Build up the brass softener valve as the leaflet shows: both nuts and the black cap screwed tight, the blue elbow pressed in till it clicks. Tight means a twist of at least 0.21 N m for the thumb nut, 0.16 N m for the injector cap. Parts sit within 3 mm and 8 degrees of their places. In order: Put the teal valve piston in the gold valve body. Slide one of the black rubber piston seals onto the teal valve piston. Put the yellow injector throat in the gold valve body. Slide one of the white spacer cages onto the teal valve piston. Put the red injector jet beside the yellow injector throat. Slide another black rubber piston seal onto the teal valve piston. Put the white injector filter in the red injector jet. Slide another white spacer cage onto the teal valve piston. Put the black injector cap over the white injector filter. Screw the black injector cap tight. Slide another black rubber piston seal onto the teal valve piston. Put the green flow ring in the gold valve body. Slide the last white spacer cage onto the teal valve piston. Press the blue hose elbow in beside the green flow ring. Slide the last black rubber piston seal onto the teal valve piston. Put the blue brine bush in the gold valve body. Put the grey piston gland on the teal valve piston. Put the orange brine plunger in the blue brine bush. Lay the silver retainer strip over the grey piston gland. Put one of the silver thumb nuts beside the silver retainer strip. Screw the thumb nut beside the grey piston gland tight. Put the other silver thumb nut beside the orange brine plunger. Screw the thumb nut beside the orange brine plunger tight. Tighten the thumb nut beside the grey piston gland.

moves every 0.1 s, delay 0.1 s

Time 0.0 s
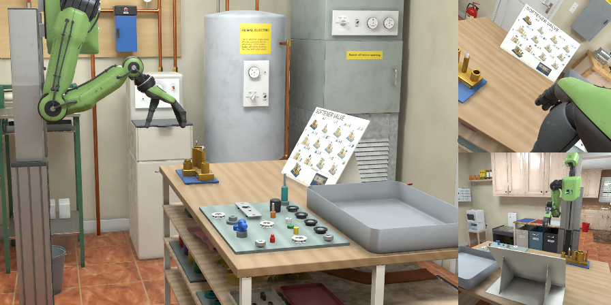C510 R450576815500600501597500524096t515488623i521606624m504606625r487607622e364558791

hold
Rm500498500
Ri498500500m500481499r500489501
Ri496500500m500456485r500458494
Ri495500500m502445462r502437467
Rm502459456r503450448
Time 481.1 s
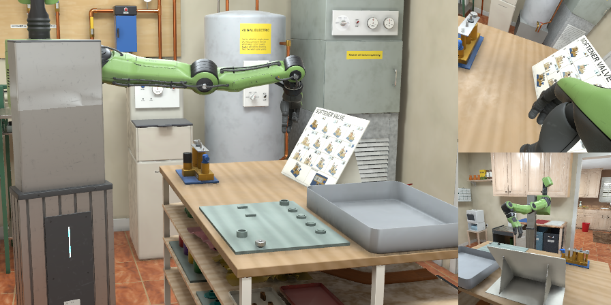C510 R552579810489599489520513597040t515520625i523574626m506575626r490540566e485534787

B500500471
R500500498 B500500456
B500500444
R500500497 B500500435
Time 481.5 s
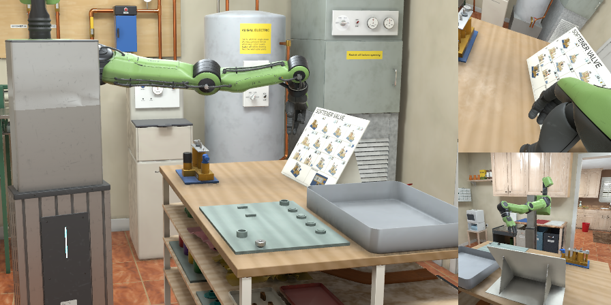C510 R556578796488599490527513595040t515520625i523574626m506575626r490540566e488534778

B500500429
R500500499500501500500 B500500427
B500500428
B500500432
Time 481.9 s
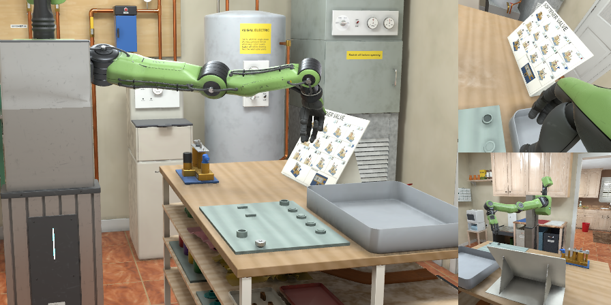C510 R565579752486599493549513586040t515520625i523574626m506575626r490540566e494534747

R499499500 B500500439
B500500450
R500499502 B500500463
B500500478
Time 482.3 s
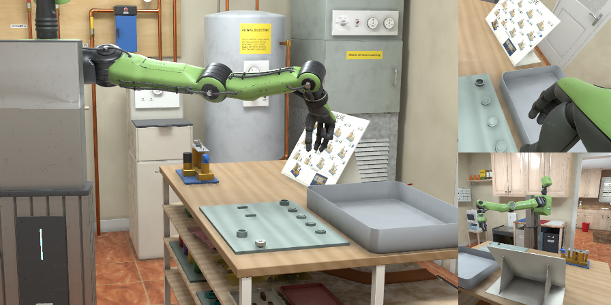C510 R564579719485599496563513577040t515520625i523574626m506575626r490540566e494534728

B500500492
R500500503500499500500
hold
hold
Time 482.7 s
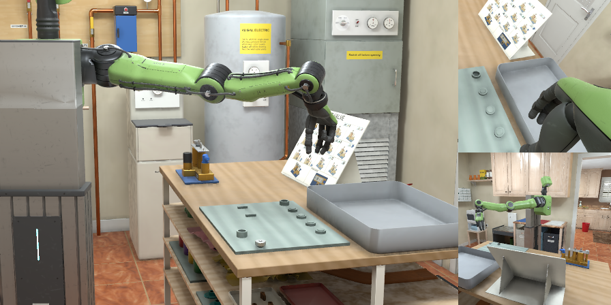C510 R564579715485599496564513575040t515520625i523574626m506575626r490540566e494534727

hold
R495508490501500499500
R490516480502500499500
R484525471503501498500
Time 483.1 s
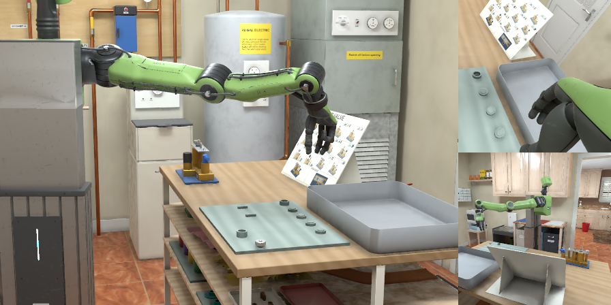C510 R563581712485599497564512576040t515520625i523574626m506575626r490540566e493536725

R479530466504501497500
R475534464503501497500
R474535466502501497500
R472535469502501496500
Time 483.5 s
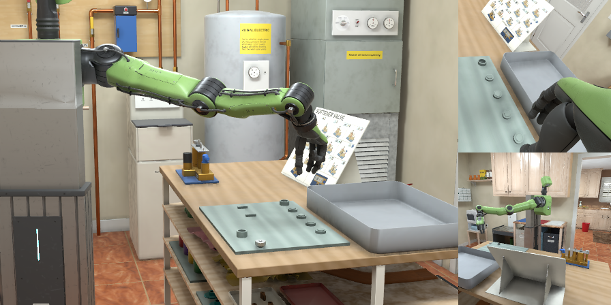C510 R554594698489599502566506575040t515520625i523574626m506575626r490540566e488548719

R470535471501502496500
R468536472500502496500
R467536474499502497500
R466535477498502497500
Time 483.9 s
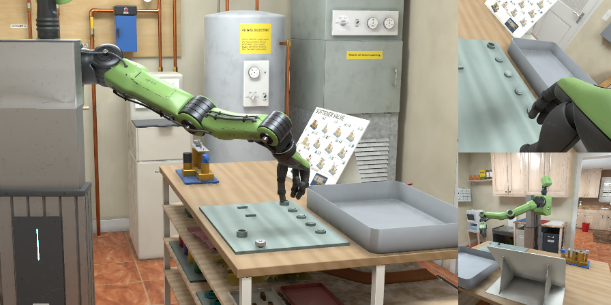C510 R541609686496600503568500573040t515520625i523574626m506575626r490540566e481561717

R467533480498503497500
R472527485498502498500
R479520490498501498500
R488511494498501499500
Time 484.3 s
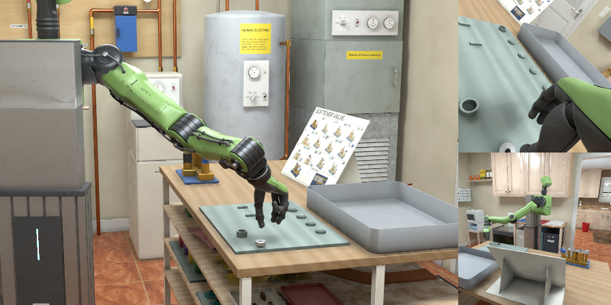C510 R529621679500600501570500571040t515520625i523574626m506575626r490540566e476569718

hold
hold
hold
hold
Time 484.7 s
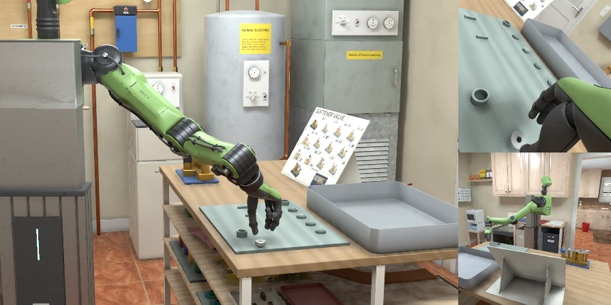C510 R526624678501600500571500571040t515520625i523574626m506575626r490540566e474572718

R497508500500502500500
R495517501500504500500
R496519501500506500500
R499515500500507500500
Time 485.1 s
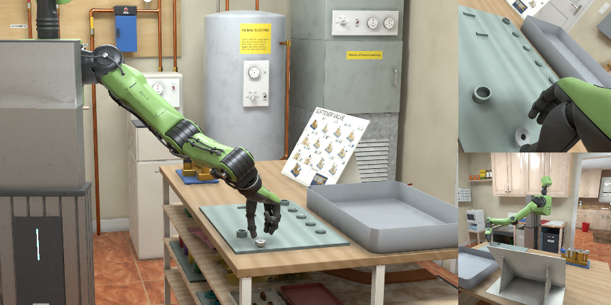C510 R525628678500600500573500568040t515520625i523574626m506575626r490540566e473573719

R500511500500507500500
R500509500500506500500
hold
hold
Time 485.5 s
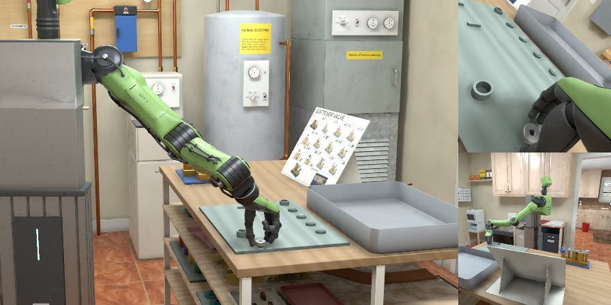C510 R525633678500600500580500561040t515520625i523574626m506575626r490540566e472576721

R499500500
Rt500506500i500494500m500495500
R500500500
Rt500506500i500494500m500495500
